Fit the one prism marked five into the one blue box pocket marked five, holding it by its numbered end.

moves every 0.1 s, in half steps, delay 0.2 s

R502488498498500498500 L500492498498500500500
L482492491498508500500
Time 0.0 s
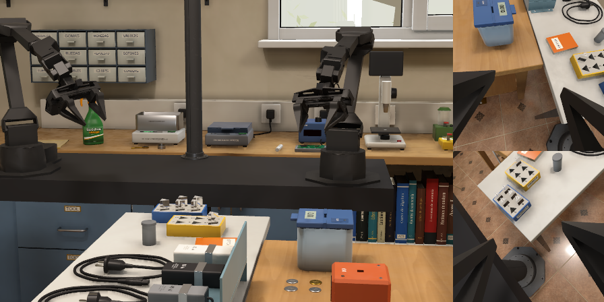C510 R415570727557574463437510423066 L551571696471570434415513552066

L458494482500518500500
L430498473502530498500
L408502465504538497500
L397508463506544497500
L393514463507546497500
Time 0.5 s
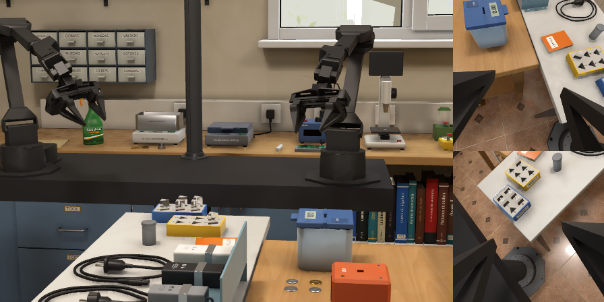C510 R415570727556574463437510423066 L547572695467571437420514558066

L391518464509548496500
L392520466509546496500
L392522468510546498500
L392522468510546498477
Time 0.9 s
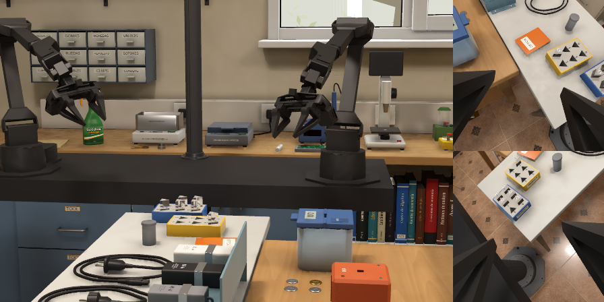C510 R415570727556574463437510423066 L531575690456574450437514576066

L394526467510548498500
L396528467509548496500
L398534466507548497500
L400538468507546497500
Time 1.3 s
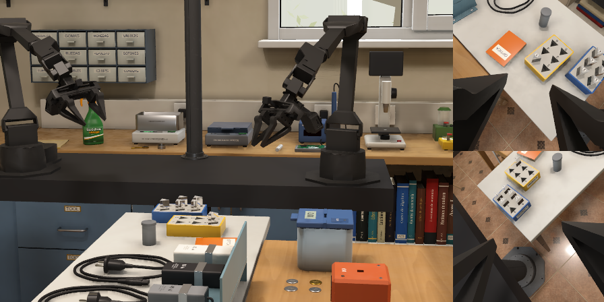C510 R415570727556574463437510423066 L516579685447578467459511591043

L403544470507546497500
L405548471509546496500
L412558476509548496500
L423568480509548496500
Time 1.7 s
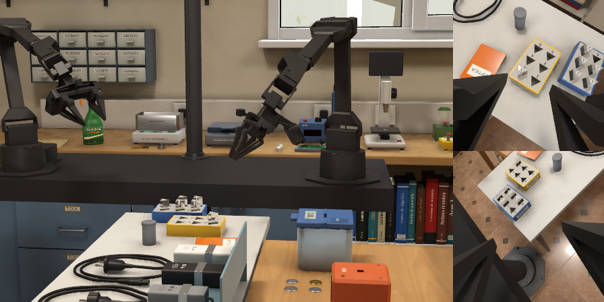C510 R415570727556574463437510423066 L501586681444581485484507598043

L442568483506540499500
L461562485502526500500
L475544488
L484528491
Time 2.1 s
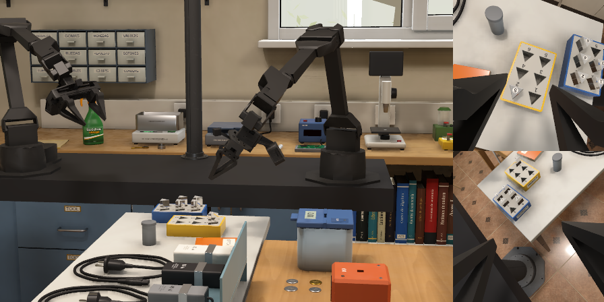C510 R415570727556574463437510423066 L490598678445583504509502600043

L488512492
L490500492
hold
hold
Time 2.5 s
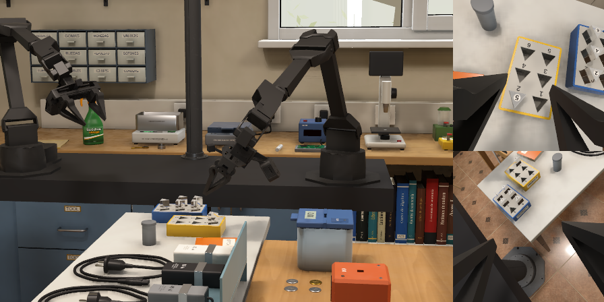C510 R415570727556574463437510423066 L488605677446584508515501599043

L492492491
L495506485496500503500
L496526478496500501500
L501548482498498498500
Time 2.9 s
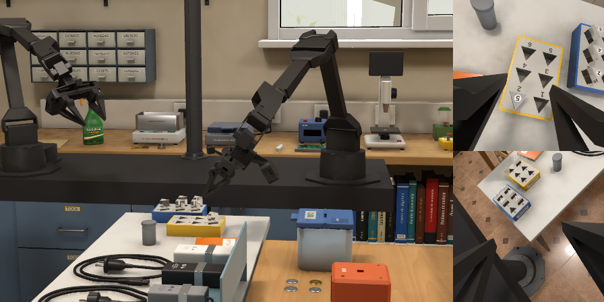C510 R415570727556574463437510423066 L487606677446584508515501599043

L504564487499498496500
L505562493
L503552495
L502534498
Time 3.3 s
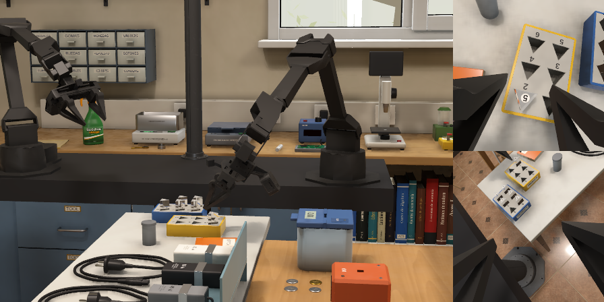C510 R415570727556574463437510423066 L488614675447585507515501599043

L501520496
hold
hold
hold
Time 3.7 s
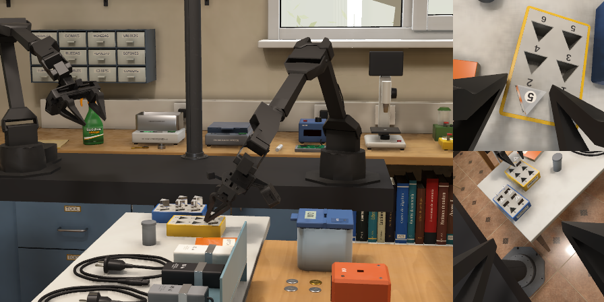C510 R415570727556574463437510423066 L488621675448585508515500599043

L499496496498498502460
L499496496498500502460
L500496498498500502472
hold
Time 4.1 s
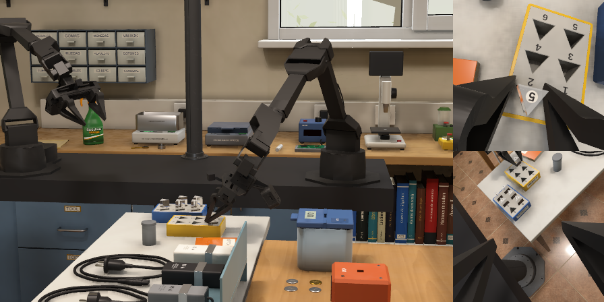C510 R415570727556574463437510423066 L488621675448585508515500599023

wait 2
L494472489494500503500
L491448483491500506500
L488432482489500506500
L488418482
L488400482
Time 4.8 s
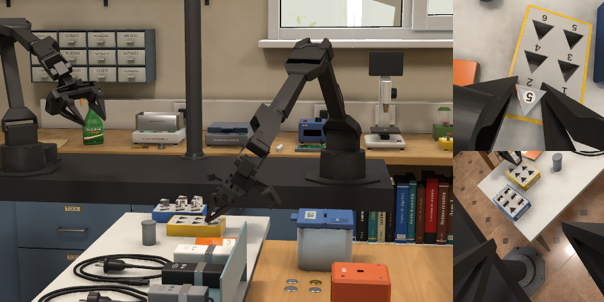C510 R415570727556574463437510423066 L488621675448585508515501599023

L489388484
L489388486
L491396487
L492412489
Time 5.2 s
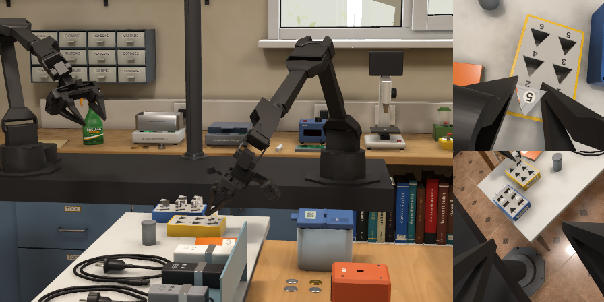C510 R415570727556574463437510423066 L488616675448585507515501599023

hold
hold
hold
L486438503493500505500
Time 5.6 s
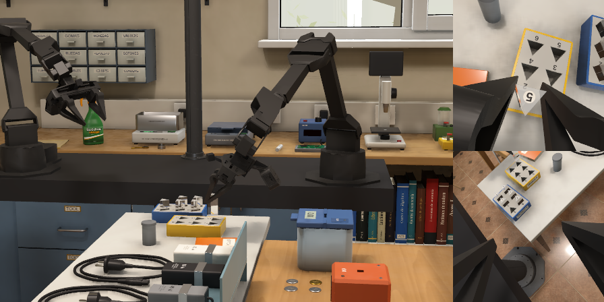C510 R415570727556574463437510423066 L488610675448585507515501599023

L478428523494500503500
L460420548498500500500
L444418572500500500500
L434424590504500497500
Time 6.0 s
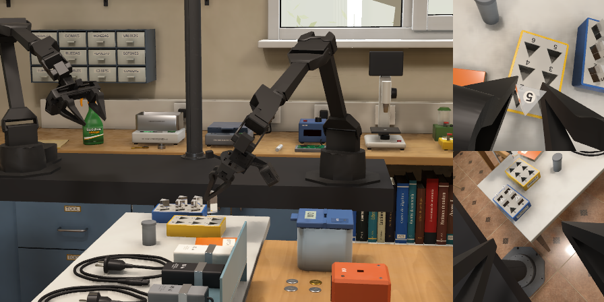C510 R415570727556574463437510423066 L487608676449585508515500599023

L427430599504500497500
L420432603504500499500
L414438602502500500500
L414460606506498497500
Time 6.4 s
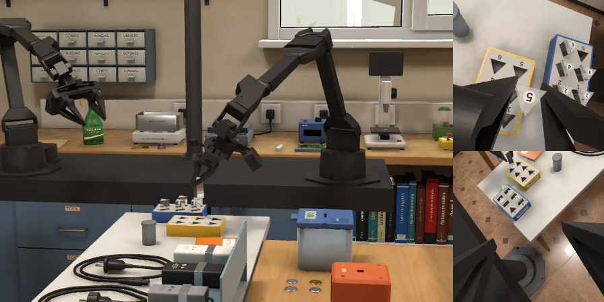C510 R415570727556574463437510423066 L478603690452587512513494599023

L414482606507498495500
L421494599507498495500
L429506585506500497500
L449520563504500497500
